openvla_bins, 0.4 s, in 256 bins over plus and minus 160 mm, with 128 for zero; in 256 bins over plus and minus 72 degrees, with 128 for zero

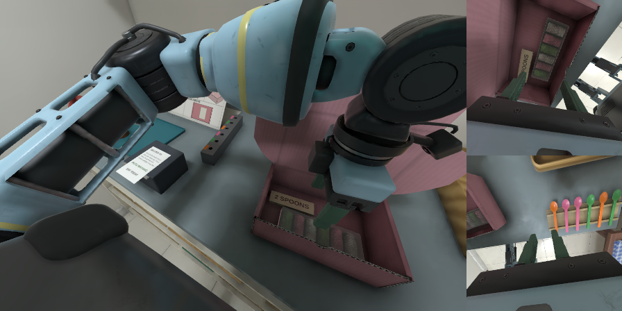R 402 164 102, 1 72 69, 88 32 -34, 29. L 154 79 274, 1 73 68, -31 65 -69, 70. Base. Head 27 43. Camera 374, 0 -73 -69

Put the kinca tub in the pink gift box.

128 128 128 128 128 128 68 45 98 146 132 102 98 173 128 128 128 128 128
